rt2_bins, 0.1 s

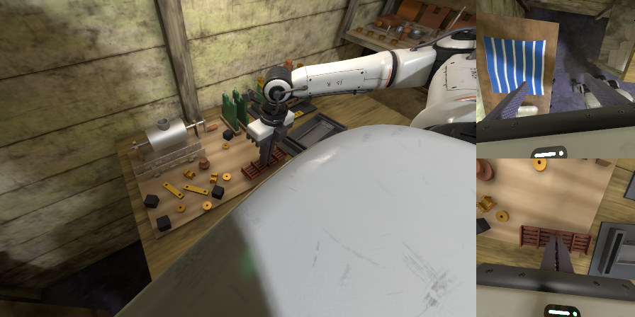R 339 -402 45, 0 0 -100, -14 -99 0, 3. L 466 397 295, 0 0 -100, 0 -100 0, 128. Base. Head -46 50. Camera 124 -56 529, 45 -46 -77, -72 -70 0

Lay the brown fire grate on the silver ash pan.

0 125 114 136 129 127 129 255 128 128 128 128 128 128 0 128 128 128 128 128
